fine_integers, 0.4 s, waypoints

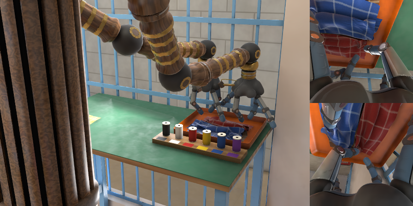R 764 -322 48, 5 1 -100, 89 -46 4, 27, tips 0 -23 179, 146 0 157, 0 23 179, -146 0 157. L 764 -138 47, 6 0 -100, -79 61 -4, 26, tips 0 23 178, 143 0 160, 0 -22 177, -142 0 161. Base. Camera -651 -724 618, 81 49 -33, 51 -86 -2
76366,-32209,4788,26662,16182,735,2653,0,-2344,17855,14620,3,15734,6,2268,17869,-14581,0,15737,76425,-13766,4669,-13599,27729,-339,2604,0,2332,17779,14342,1,15998,7,-2231,17690,-14218,-18,16108,0,0,0

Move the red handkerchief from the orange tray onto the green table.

76323,-32065,4503,26946,15742,709,2569,0,-2244,17855,14639,3,15773,6,2253,17870,-14605,1,15715,76043,-13808,4558,-10819,28790,-263,2219,0,2063,17631,14362,1,15960,7,-1856,17482,-14303,-18,16004,2,3,-3
